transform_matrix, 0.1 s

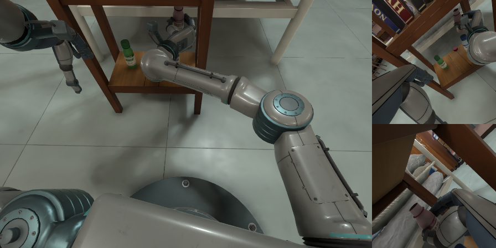R 687 178 358, 90 43 1, 43 -90 0, 31, tips 17 22 122, 24 69 122, 10 68 127, -8 28 65, -17 31 57. L 370 334 382, 0 0 -100, -95 -31 0, 93, tips 15 10 122, 21 -103 119, 4 -105 123, -13 -106 119, -28 -102 98. Camera 116 16 663, 50 12 -86, 24 -97 0
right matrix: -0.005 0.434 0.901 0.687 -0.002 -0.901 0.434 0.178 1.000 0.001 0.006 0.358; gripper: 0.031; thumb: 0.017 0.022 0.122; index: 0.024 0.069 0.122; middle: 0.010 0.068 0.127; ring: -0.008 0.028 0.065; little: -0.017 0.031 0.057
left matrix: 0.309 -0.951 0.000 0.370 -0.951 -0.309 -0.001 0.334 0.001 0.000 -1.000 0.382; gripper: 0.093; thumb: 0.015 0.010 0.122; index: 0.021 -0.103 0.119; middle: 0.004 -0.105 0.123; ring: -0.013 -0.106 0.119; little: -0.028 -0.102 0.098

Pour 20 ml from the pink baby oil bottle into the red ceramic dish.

right matrix: -0.027 0.480 0.877 0.663 0.010 -0.877 0.480 0.196 1.000 0.022 0.019 0.370; gripper: 0.016; thumb: 0.017 0.047 0.115; index: 0.023 0.067 0.122; middle: 0.006 0.043 0.117; ring: -0.008 0.028 0.063; little: -0.016 0.031 0.057
left matrix: 0.309 -0.951 0.001 0.370 -0.951 -0.309 -0.001 0.335 0.001 -0.001 -1.000 0.382
